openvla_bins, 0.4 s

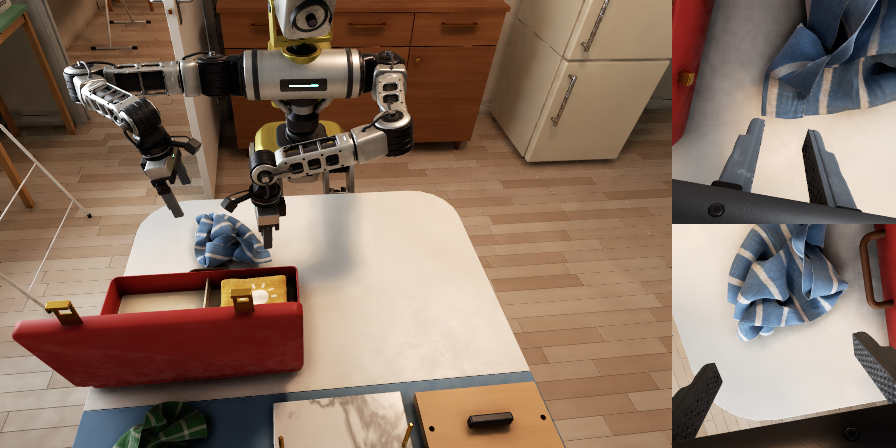R -361 -67 1045, 15 71 69, 11 68 -72, 110. L -169 34 1091, -8 73 68, -25 -67 70, 33. Base. Camera 841, 3 -73 -68

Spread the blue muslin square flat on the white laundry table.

128 128 128 128 128 128 254 121 119 122 126 139 152 98 128 128 128
